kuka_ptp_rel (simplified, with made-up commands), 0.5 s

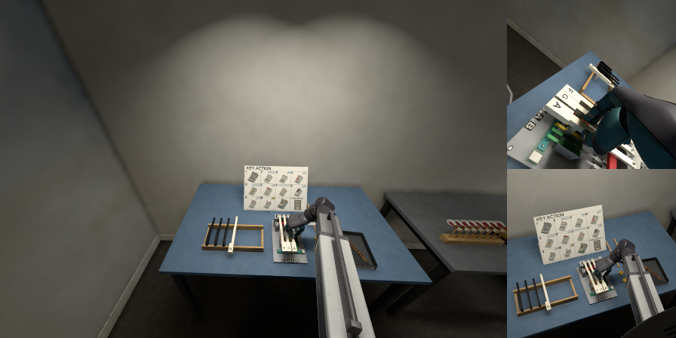R joints 14 83 90 38 -92 -104, 586 -16 107, 0 4 -100, 3 100 4, 15, tips 14 32 122, 24 60 122, 6 64 123, -7 29 70, -16 29 61. Torso joints 693. Base. Camera 43 173 872, 83 2 -56, 3 -100 0

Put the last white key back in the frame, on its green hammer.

PTP_REL {A1 -9.34, A2 2.52, A3 -15.1, A4 0.37, A5 4.03, A6 8.75}
GRIP(19.9)
SET_thumb({thumb_x 0.9, thumb_y -1.6, thumb_z 0.0})
SET_index({index_x 0.0, index_y 4.8, index_z 1.1})
SET_middle({middle_x 0.0, middle_y 1.1, middle_z 0.0})
SET_ring({ring_x -0.5, ring_y 1.7, ring_z 6.9})
SET_little({little_x -2.9, little_y 2.3, little_z 7.3})
